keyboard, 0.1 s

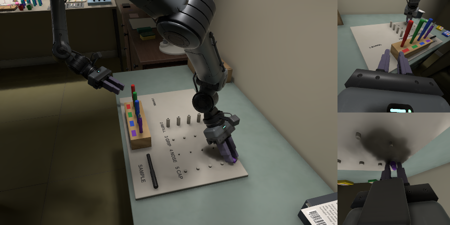R 208 598 559, 43 81 -39, 68 0 74, 20. L -206 531 874, 86 34 -38, -40 0 -92, 25. Base. Camera 1409, 0 60 80, 100 0 0

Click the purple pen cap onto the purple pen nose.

R> x20
